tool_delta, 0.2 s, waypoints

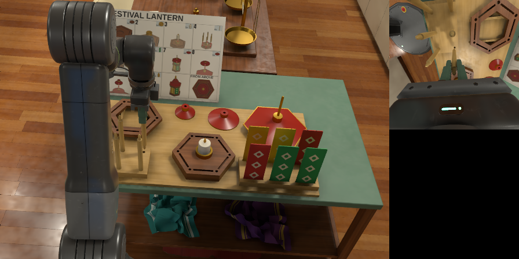R -97 853 893, 0 100 0, 4 0 100, 13. Base. Camera 1039, 4 71 71, 100 -6 0

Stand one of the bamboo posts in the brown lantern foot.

R480491490500500500487 B500500500
